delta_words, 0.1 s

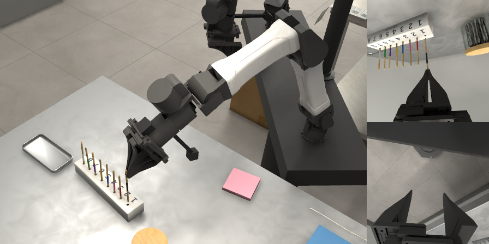R 185 778 1173, -4 100 0, 9 0 -100, 75. L -88 745 635, -74 53 -42, 49 0 -87, 3. Camera 885, 2 68 73, 100 -4 0

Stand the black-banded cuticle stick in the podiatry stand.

R right 0 L down 2 close 3
